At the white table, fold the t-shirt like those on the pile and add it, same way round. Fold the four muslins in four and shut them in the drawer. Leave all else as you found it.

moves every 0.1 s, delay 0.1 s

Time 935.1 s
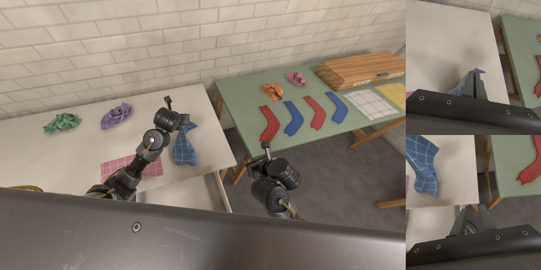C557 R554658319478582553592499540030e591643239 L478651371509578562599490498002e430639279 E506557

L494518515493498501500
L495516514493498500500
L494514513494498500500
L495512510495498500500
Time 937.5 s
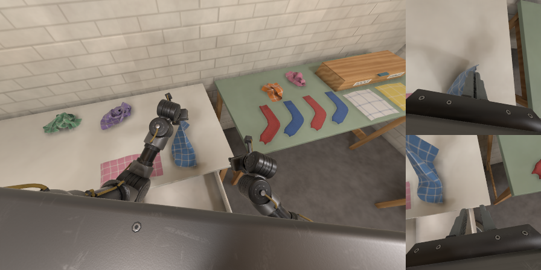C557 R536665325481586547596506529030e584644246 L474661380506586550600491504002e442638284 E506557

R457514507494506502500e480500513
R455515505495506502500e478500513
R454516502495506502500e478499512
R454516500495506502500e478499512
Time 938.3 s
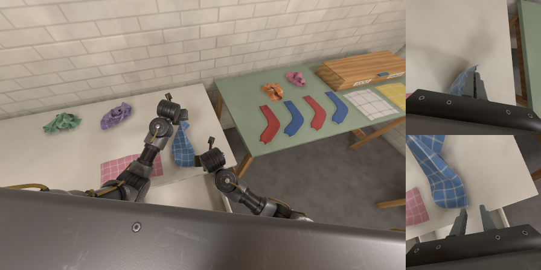C557 R503678326486592537599511511030e570643257 L474661380506587550600491504002e443638284 E506557

R472512491497504501500e484497507
R477510492497504500500e487497507
R482509493497503500500e489498506
R487507494498502500500
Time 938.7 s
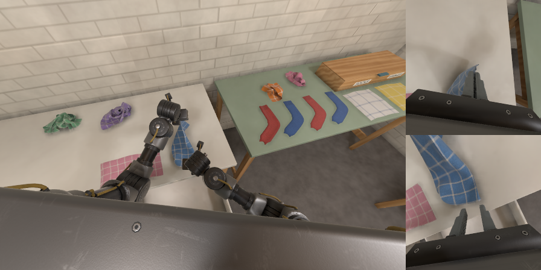C557 R492683323488593533599511504030e563642261 L474661380506586550600491504002e443638285 E506557

R491505496
hold
R499500499
R500500499
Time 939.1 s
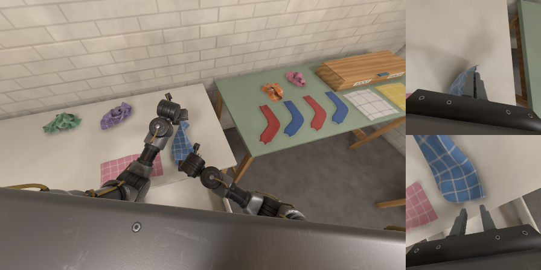C557 R489685321488594532599511503030e561641263 L474661380506586550600491504002e443638284 E506557

hold
hold
R500502501499501500500 L499502502
R499504503498501500504 L498505505
R497506505497500499500 L498508508499500500500
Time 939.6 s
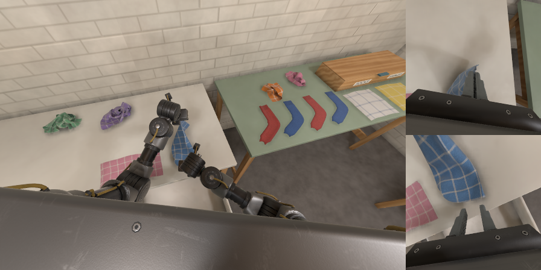C557 R489685322488594532599511503030e560641262 L474661380506587550600491504002e443638285 E506557

R497507507497500498500 L498509509
R498506505 L499506506
Re501497507
L500500500
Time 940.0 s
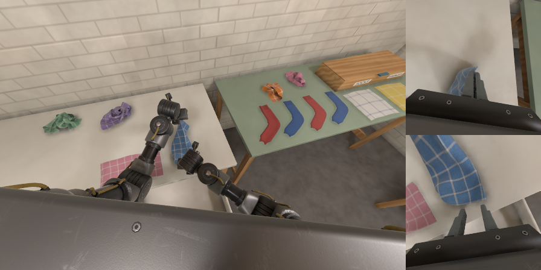C557 R488688324490595529600510502034e556640263 L473664383506587549600491504002e444637286 E506557

Re504497509
Re502497510
Re501496511
Re500496510
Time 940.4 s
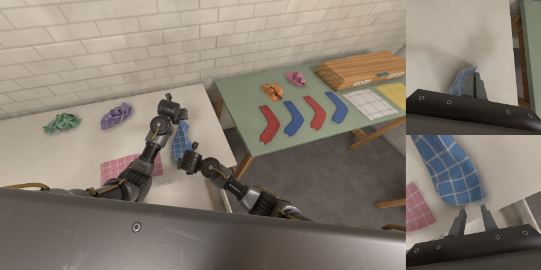C557 R488688324490595529600510502034e558639267 L473665383506587549600491504002e444637286 E506557

R500502501499500500503e497495510 L499502502
R499505504497500499500e493495511 L498507507499500500500
R498507506497500499500e491494512 L498508509
R498505504e495494512 L499505506
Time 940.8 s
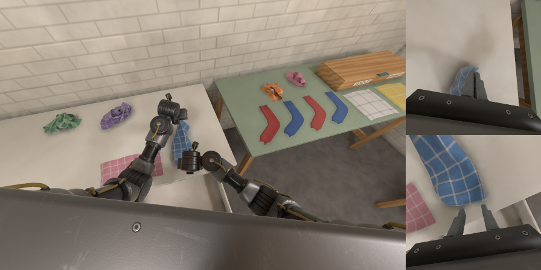C557 R487689325491596527600509502037e556636273 L473666385506587548600491504002e445636288 E506557

Re498493512
Re499493513
R499501501499500500503 L499502501
R498506505497500499500e493492511 L498507507
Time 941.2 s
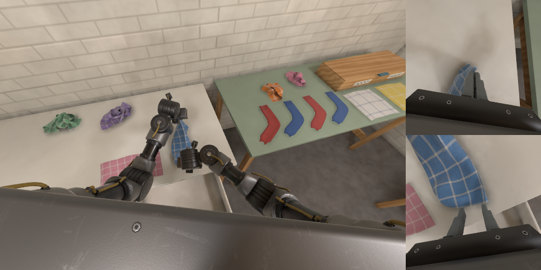C557 R487690325491596526600509502037e556634278 L473667386506587548600491504002e445636288 E506557

R497509508496500498506e491490513 L497511511499500500500
R497510509496500498500e491490514 L497512512
R497509507497501499500e492491512 L497510510499500500500
R498507505498501499500e494492510 L498507508
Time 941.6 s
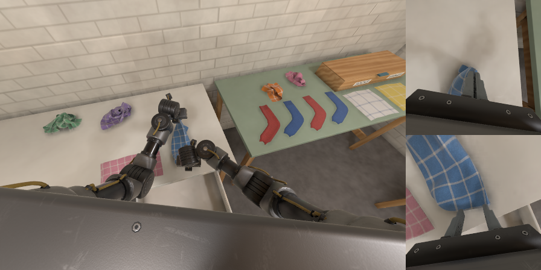C557 R486694328493597521600507501043e552630283 L471672390506588547600491504002e447634291 E506557

R499504503499500499500e496494508 L499504505
L500502502
hold
hold
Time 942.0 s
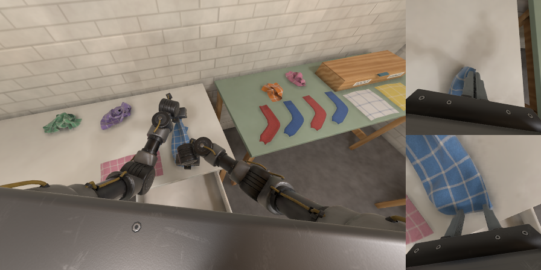C557 R485695330494598520600506501043e551628285 L471673392506588547600491504002e447634292 E506557

R500502501
R499505501501499500500
R498507502
R498507501502499501500
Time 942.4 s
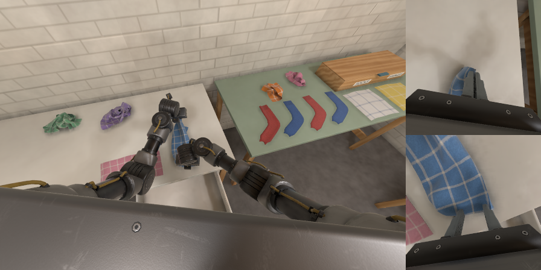C557 R485697330494598521600505501043e551628285 L471673392506588547600491504002e447634292 E506557

R498506501502499501500
R499505501502499500500
R499503501501499500500
hold
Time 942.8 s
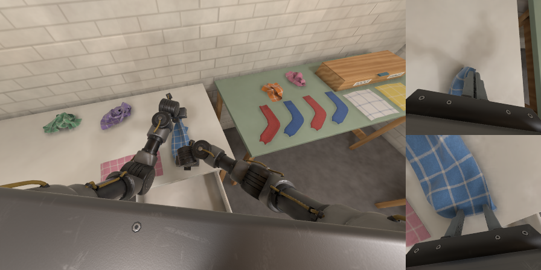C557 R484699331494597523600506503043e551628286 L471673392506588547600491504002e447634292 E506557

hold
hold
R500501500
R500502501
R500502501
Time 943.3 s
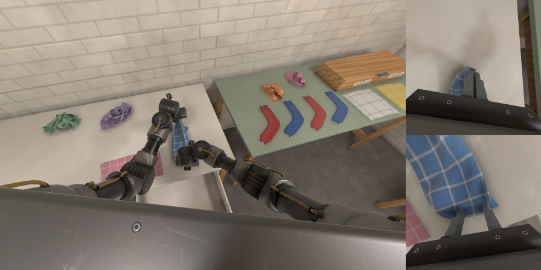C557 R484700331493597523600506503043e551627287 L471673392506588547600491504002e447634292 E506557

R500503501
hold
hold
R500503500500500500495
hold
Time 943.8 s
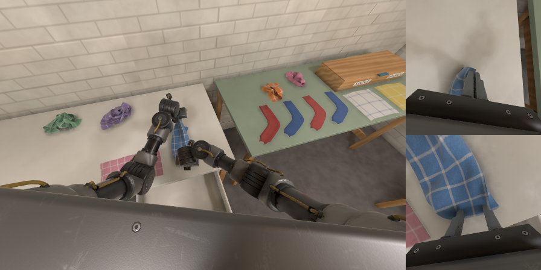C557 R484700331494597523600506503043e551627287 L471673392506588547600491504002e447634292 E506557

hold
hold
R500502500500500501496
R500503500
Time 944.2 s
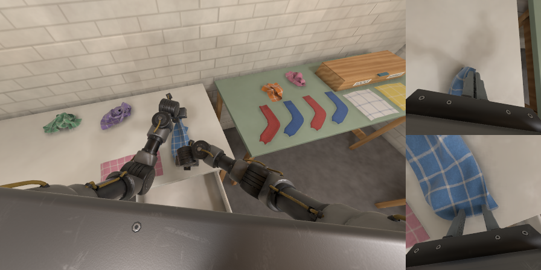C557 R484700331494597523600505503038e551627287 L471673392506588547600492504002e447634292 E506557

hold
hold
R500503500500500501497
hold
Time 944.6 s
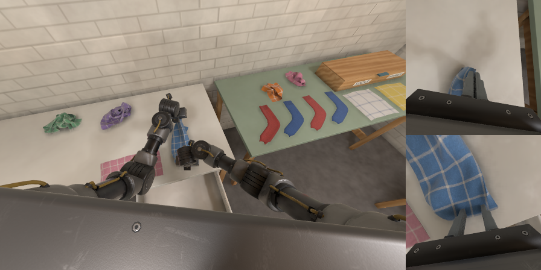C557 R484700331494597523600506503031e551627287 L471673392506588547600491504002e447634292 E506557

R500503500500500501495
hold
R499503499499500500496
hold
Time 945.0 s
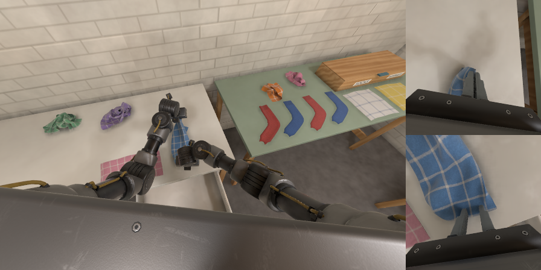C557 R484700331494597523600506503023e551627287 L471673392506588547600492504002e447634292 E506557

R499503500500500501495
hold
R500503499500500501496
hold
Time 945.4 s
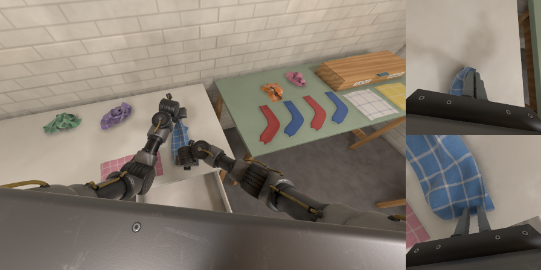C557 R484700331493597523600506503014e551627287 L471673392506588547600492504002e447634292 E506557

R500503499500500500496
hold
R500503499500500500497
hold
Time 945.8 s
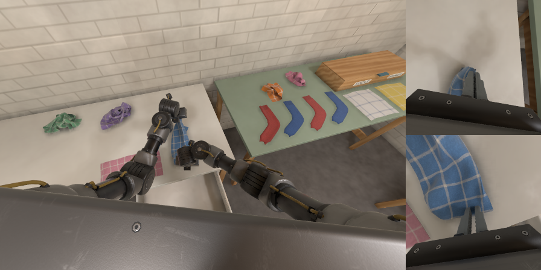C557 R484700331494597523600506503003e551627287 L471673392506588547600491504002e447634292 E506557

R500503500499500501506
hold
hold
hold
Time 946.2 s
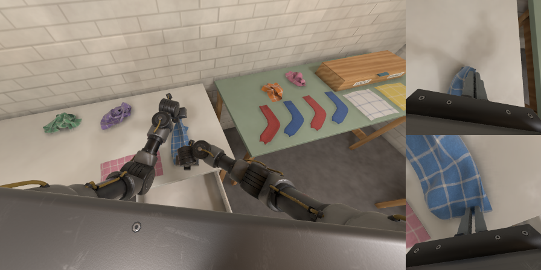C557 R484700331493597523600506503009e551627287 L471673392506588547600491504002e447634292 E506557

R501503499500500500497
hold
R501504500
R500504500500500500505
R500503499
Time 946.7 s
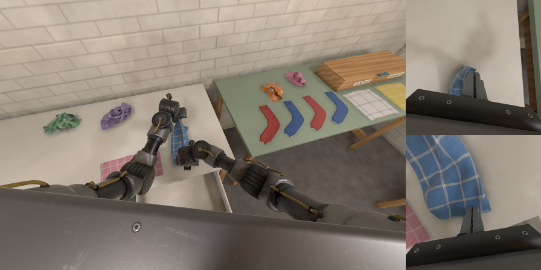C557 R484700332493597523600506503001e551627287 L471673392506588547600492504002e447634292 E506557

hold
R501503500500499500495
R501504500
hold
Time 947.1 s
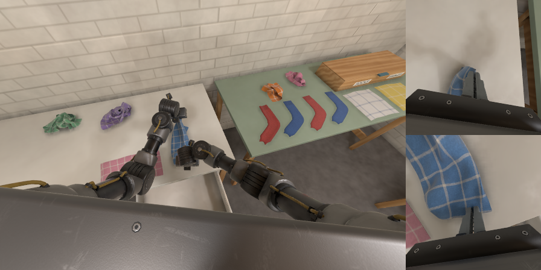C557 R484700331493597523600506503004e551627287 L471673392506588547600491504002e447634292 E506557

R501503499
R500503499
hold
R500504499
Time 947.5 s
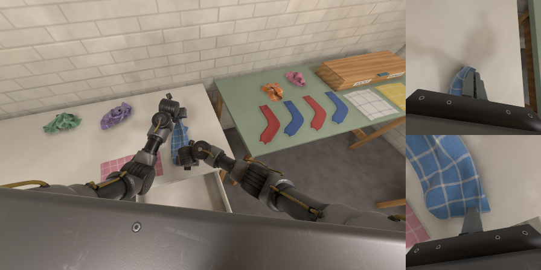C557 R484700331493597523600506503000e551627287 L471673392506588547600491504002e447634292 E506557

hold
R500503499
hold
hold
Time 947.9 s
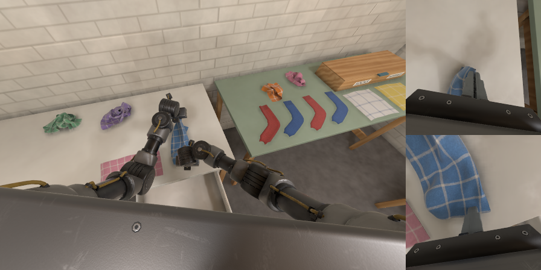C557 R484700331493597523600506503000e551627287 L471673392506588547600491504002e447634292 E506557

hold
R500499499500501500500
R500498499500501499500
R500494499500502499500
R500492499500502499500
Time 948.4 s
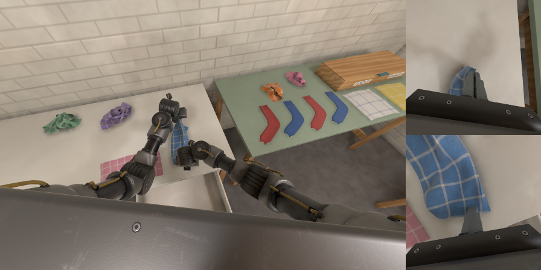C557 R484700331495597523600505502000e551627286 L471673392506588547600491504002e447634292 E506557

R499494499e497497503
Re497493509
R500498500500501499510e497492510
R500496500500502498506e496495505
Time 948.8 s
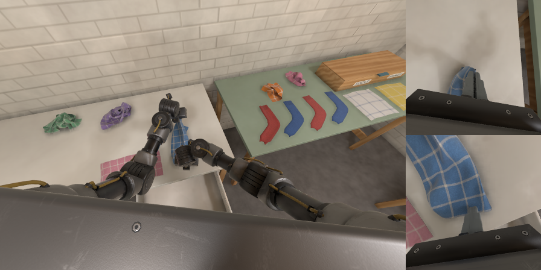C557 R484697331496597524600504500000e550626289 L471673392506588547600491504002e447634292 E506557

R499493500500502498525
R500494500
hold
hold
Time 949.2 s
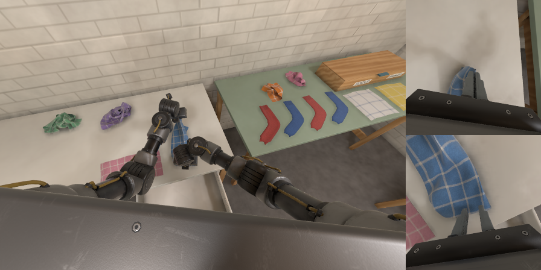C557 R484695331498597524600502498025e548625289 L471673392506588547600491504002e447634292 E506557

hold
hold
hold
R498499500502498500503
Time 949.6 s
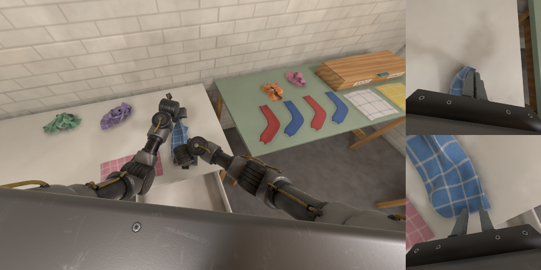C557 R484695331498597524600502499025e548625289 L471673392506588547600491504002e447634292 E506557

R497498500503496500510
R496497500505493499500
R495498501507491499509
R494498501508489499500
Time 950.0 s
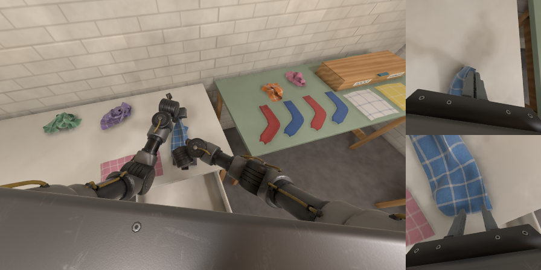C557 R482694331497595530600501508044e550625290 L471673392506588547600491504002e447634292 E506557

R495499502508489499500
R496501502505492500500
R497504502
R498507502
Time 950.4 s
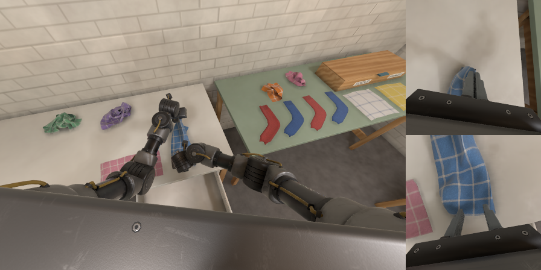C557 R480695332493593537598499519044e552623292 L471673392506588547600491504002e447634292 E506557

R498509502500500500500
R499510502
R499507502
R500504501
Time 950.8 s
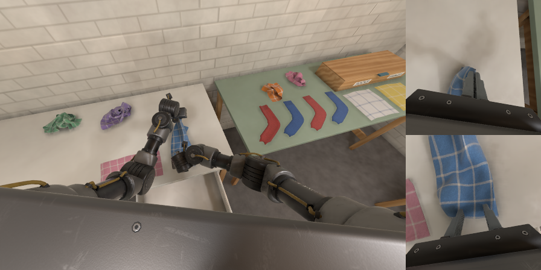C557 R480699333494593537598499519044e551622293 L471673392506588547600491504002e447634292 E506557

R500501500
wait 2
R500500500
R500502501
R500503501
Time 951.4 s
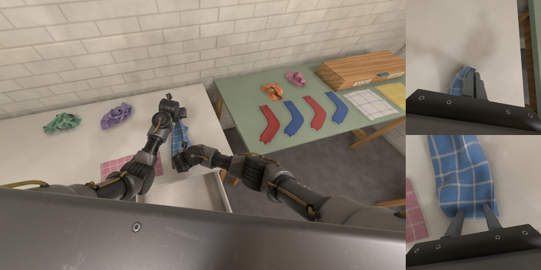C557 R480699333494593537598499519044e550622293 L471673392506588547600491504002e447634292 E506557

R499504501
R499503501
R500504501
R501504501500500500494
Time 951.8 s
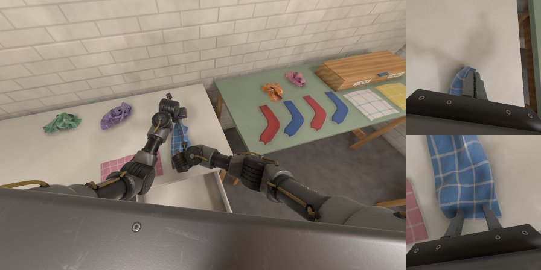C557 R479700334493593537598500519044e550622293 L471673392506588547600492504002e447634292 E506557

R501504501
hold
hold
R501504501500500500496
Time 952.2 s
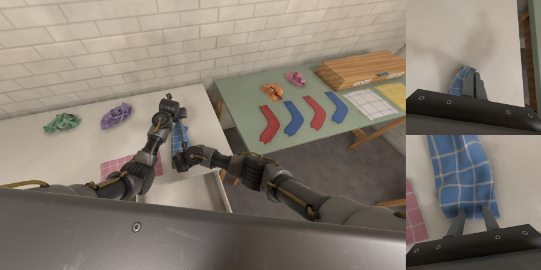C557 R479700334493593537598500519038e550622293 L471673392506588547600491504002e447634292 E506557

hold
hold
hold
R501504500500500499495
hold
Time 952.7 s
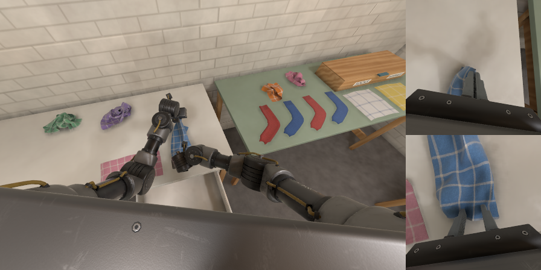C557 R479700334493593537598500519030e550622293 L471673392506588547600492504002e447634292 E506557

hold
R502504500
R502504500500500500496
hold
R502505501
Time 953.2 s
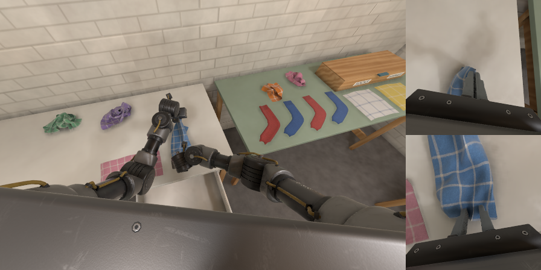C557 R479700334493592538598500519025e550622293 L471673392506588547600491504002e447634292 E506557

hold
R502504500499500499495
hold
hold
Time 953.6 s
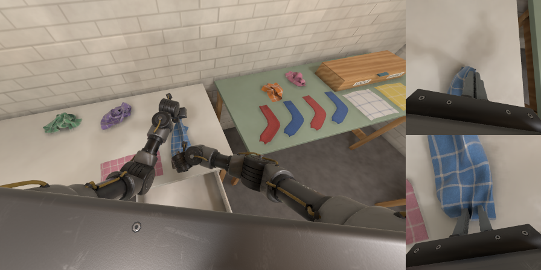C557 R479700334493593537598499519021e549622294 L471673392506588547600492504002e447634292 E506557

hold
R502505500500500500495
hold
hold
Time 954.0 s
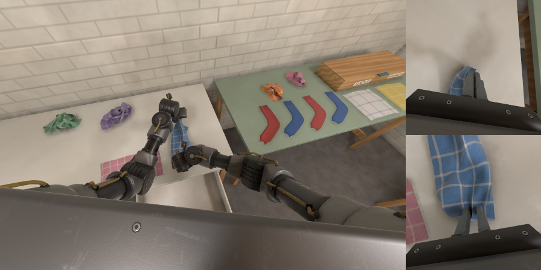C557 R479700334493593537598500520016e550622293 L471673392506588547600491504002e447634292 E506557

hold
R502504500500501500496
hold
R501505500
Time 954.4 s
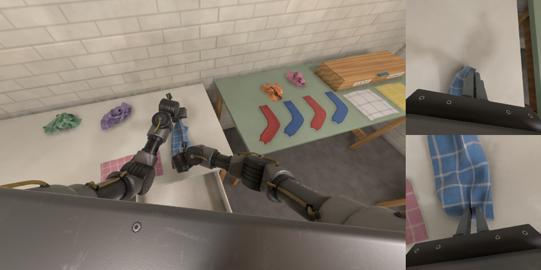C557 R479700334493592538598500519012e550622293 L471673392506588547600491504002e447634292 E506557

R501505500499500499500
R501504500499500499496
hold
hold
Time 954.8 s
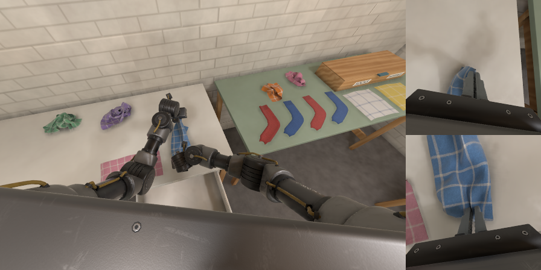C557 R479700334494593537598499519007e549622293 L471673392506588547600491504002e447634292 E506557

hold
R501505500500500500497
hold
R502504500500500500505
hold
